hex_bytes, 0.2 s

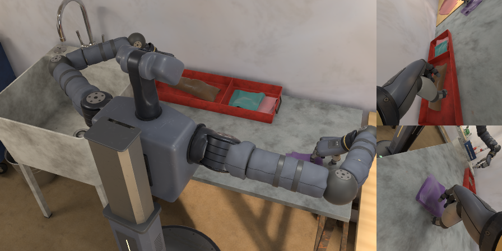R 425 1102 952, 2 96 27, -97 -5 23, 28, tips 15 17 124, 15 77 126, 6 43 74, -10 40 66, -21 39 59. L -134 989 1358, 9 99 8, -100 9 2, 24, tips 15 -20 124, 15 -74 125, 6 -43 74, -10 -40 66, -21 -39 59. Base. Camera 1141, -4 68 73, 100 6 0

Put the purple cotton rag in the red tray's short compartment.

82280285D7EE80F7F7B45800800800800800800800800800800800800800800800800800800800800800BF4800800800800800800800800800800800800800800800800800800
